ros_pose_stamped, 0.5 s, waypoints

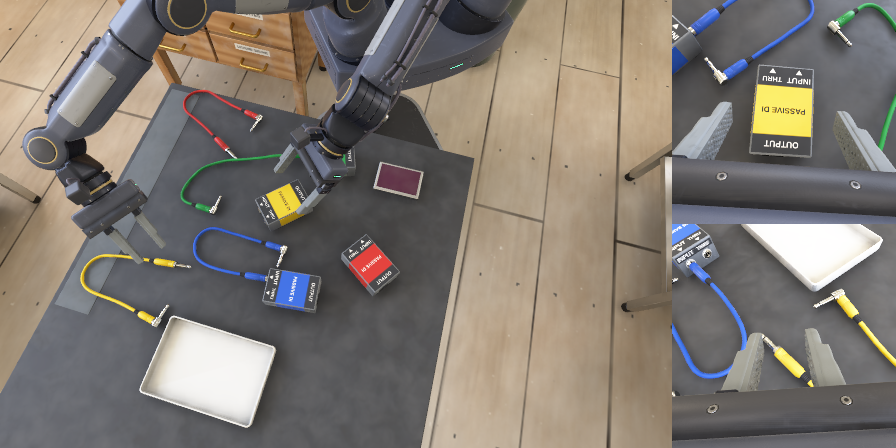R 410 -712 76, 74 27 -61, 34 -94 0, 36. L 384 -424 83, 9 -64 -76, -99 -14 0, 90. Camera 726 -466 766, -33 13 -93, 35 94 1
right_pose: {position: {x: 0.4101, y: -0.7124, z: 0.0761}, orientation: {x: -0.885, y: -0.153, z: -0.432, w: 0.077}}
right_gripper: {position: 0.0363}
left_pose: {position: {x: 0.3842, y: -0.4242, z: 0.0832}, orientation: {x: 0.710, y: -0.615, z: 0.258, w: 0.227}}
left_gripper: {position: 0.0899}

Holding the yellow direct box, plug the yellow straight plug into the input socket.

right_pose: {position: {x: 0.4184, y: -0.7105, z: 0.0166}, orientation: {x: -0.886, y: -0.161, z: -0.429, w: 0.075}}
right_gripper: {position: 0.0483}
left_pose: {position: {x: 0.3847, y: -0.4344, z: 0.0246}, orientation: {x: 0.713, y: -0.615, z: 0.257, w: 0.219}}
